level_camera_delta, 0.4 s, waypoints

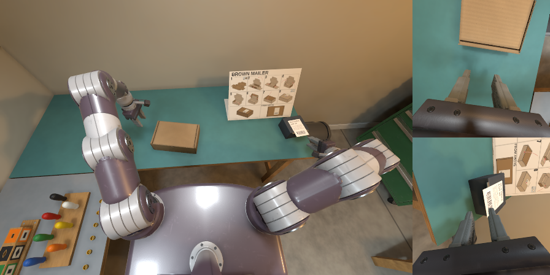R 564 764 419, -15 58 80, -13 -81 57, 30. L -353 708 517, 8 100 2, -14 3 -99, 44. Base. Head -2 60. Camera 1625, 0 86 50, 100 0 0

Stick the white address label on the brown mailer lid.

R491515542 L500500500 E500499
